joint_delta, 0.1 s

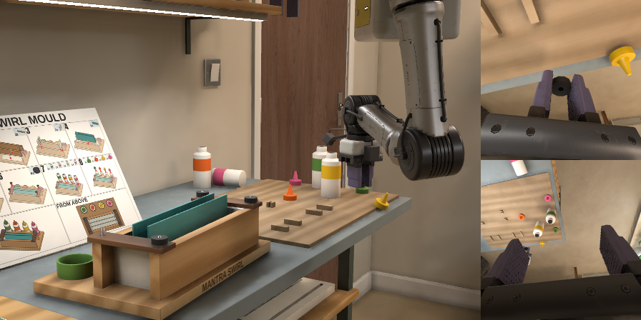R joints 32 131 -38 130 118 -70 40, 250 -501 516, 0 0 -100, -49 -87 0, 94. L joints -8 10 -76 116 -6 -105 19, 76 -45 87, 0 -1 -100, -83 -56 0, 23. Torso joints 740. Base. Camera 307 1485 388, 4 -99 -16, -100 -4 0

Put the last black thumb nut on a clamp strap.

R500500501500500500500500 L486526589558515478557492 B500500500
